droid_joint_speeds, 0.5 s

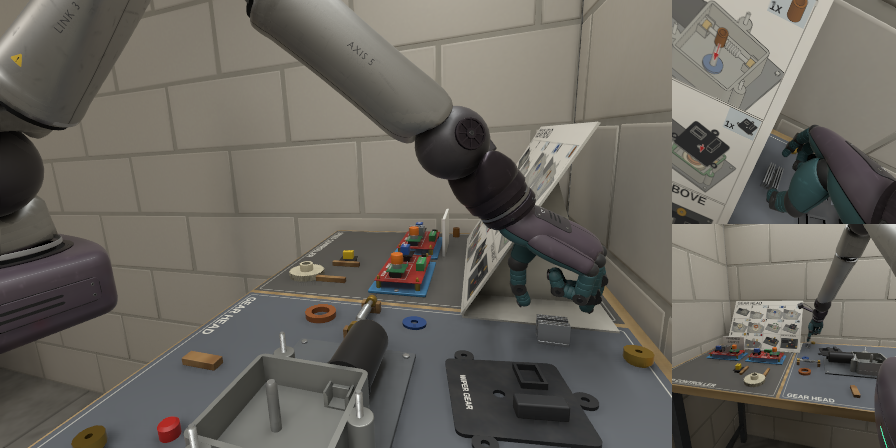R joints 59 50 3 82 -22 9 46, 437 -543 57, 25 5 -97, 21 -98 0, 33, tips 15 14 124, 15 80 126, 6 44 74, -10 40 66, -22 39 60. Torso joints 707. Camera -50 -573 263, 79 57 -22, 57 -82 -7

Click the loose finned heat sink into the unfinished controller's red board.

[-0.04, 0.12, -0.05, -0.02, 0.02, -0.10, 0.02, 0.78, 0.000, 0.014, 0.000, 0.000, -0.022, 0.000, 0.000, 0.000, 0.000, 0.000, 0.000, 0.000, 0.000, 0.000, 0.000, 0.000]
